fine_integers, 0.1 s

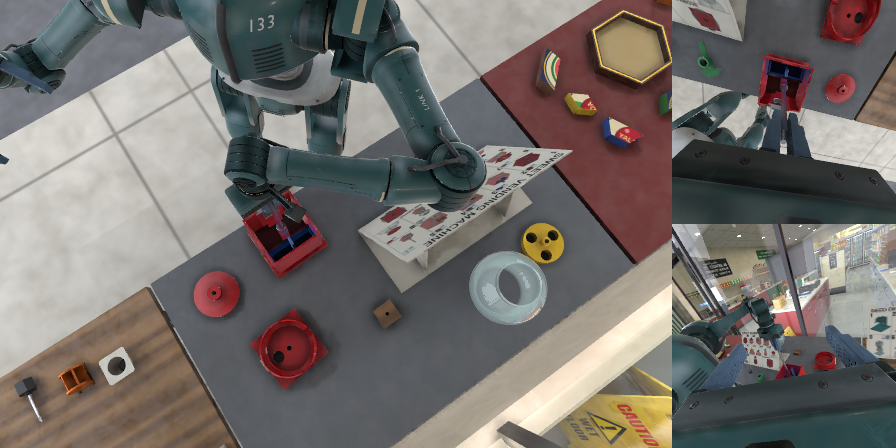R 390 -219 538, 20 98 -7, 98 -21 -8, 110. L 363 120 315, 1 1 -100, 77 -64 0, 9. Base. Camera 567 305 1145, -23 -6 -97, -26 97 0
39019,-21929,53762,-14447,-10869,-12641,11000,36266,11951,31505,-28369,-13369,-200,936,0,0,0

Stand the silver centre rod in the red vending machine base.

38989,-21942,53779,-14444,-10869,-12644,11000,36268,11953,30906,-28387,-13356,-162,42,1,-1,-1
